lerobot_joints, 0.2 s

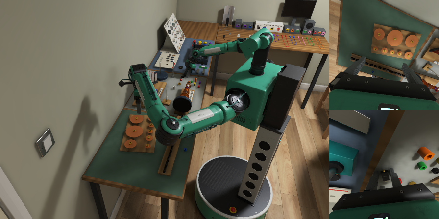R joints 87 52 -104 77 -74 55 142, 706 -358 16, 21 31 -93, -84 54 -1, 34. L joints 120 74 -101 106 103 -105 66, 498 456 284, 0 0 -100, 55 -84 0, 110. Torso joints 574. Base. Camera -252 1263 1116, 46 -63 -62, -81 -59 1
{"right_j1.pos": 87.1, "right_j2.pos": 52.4, "right_j3.pos": -104.3, "right_j4.pos": 77.4, "right_j5.pos": -74.2, "right_j6.pos": 54.8, "right_j7.pos": 141.5, "right_grip.pos": 31, "left_j1.pos": 120.2, "left_j2.pos": 74.2, "left_j3.pos": -101.3, "left_j4.pos": 105.6, "left_j5.pos": 102.7, "left_j6.pos": -104.8, "left_j7.pos": 65.5, "left_grip.pos": 100, "t1.pos": 574.1, "forward.pos": 0.0, "left.pos": 0.0, "turn_left.pos": 0.0}

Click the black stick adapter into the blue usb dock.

{"right_j1.pos": 87.1, "right_j2.pos": 52.4, "right_j3.pos": -104.3, "right_j4.pos": 77.3, "right_j5.pos": -74.2, "right_j6.pos": 55.0, "right_j7.pos": 141.5, "right_grip.pos": 31, "left_j1.pos": 120.2, "left_j2.pos": 74.2, "left_j3.pos": -101.3, "left_j4.pos": 105.6, "left_j5.pos": 102.7, "left_j6.pos": -104.8, "left_j7.pos": 65.6, "left_grip.pos": 100, "t1.pos": 574.1, "forward.pos": 0.0, "left.pos": 0.0, "turn_left.pos": 0.0}
